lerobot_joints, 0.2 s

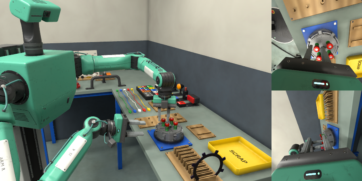R joints 34 31 -62 131 -14 -57 146, 534 5 147, 85 50 -16, -14 -8 -99, 40. L joints 89 42 -93 99 89 -86 155, 604 200 105, 0 -1 -100, 99 15 0, 31. Torso joints 633. Base. Camera 714 -750 585, -25 91 -33, 97 26 0
{"right_j1.pos": 33.8, "right_j2.pos": 30.7, "right_j3.pos": -62.2, "right_j4.pos": 130.6, "right_j5.pos": -13.9, "right_j6.pos": -57.0, "right_j7.pos": 145.7, "right_grip.pos": 37, "left_j1.pos": 89.3, "left_j2.pos": 41.6, "left_j3.pos": -93.2, "left_j4.pos": 98.6, "left_j5.pos": 89.2, "left_j6.pos": -86.1, "left_j7.pos": 155.4, "left_grip.pos": 28, "t1.pos": 633.3, "forward.pos": 0.0, "left.pos": 0.0, "turn_left.pos": 0.0}

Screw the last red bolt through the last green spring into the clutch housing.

{"right_j1.pos": 33.8, "right_j2.pos": 30.7, "right_j3.pos": -62.2, "right_j4.pos": 130.6, "right_j5.pos": -13.8, "right_j6.pos": -56.9, "right_j7.pos": 145.7, "right_grip.pos": 37, "left_j1.pos": 89.3, "left_j2.pos": 41.5, "left_j3.pos": -93.1, "left_j4.pos": 98.5, "left_j5.pos": 89.2, "left_j6.pos": -86.1, "left_j7.pos": 155.5, "left_grip.pos": 13, "t1.pos": 633.3, "forward.pos": -0.1, "left.pos": -0.1, "turn_left.pos": 0.0}
